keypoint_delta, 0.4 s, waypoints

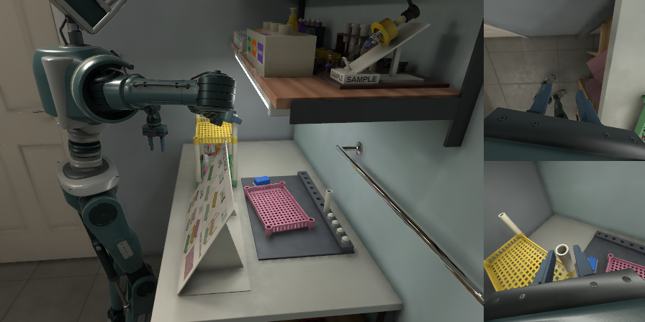R -27 371 1120, 54 50 68, 78 1 -63, 35. L -413 608 1387, 0 100 0, 99 0 -16, 46. Base. Camera 670, 0 44 90, 100 0 0

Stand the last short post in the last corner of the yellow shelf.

R510460480504500497496500503 L499501500 B500500500
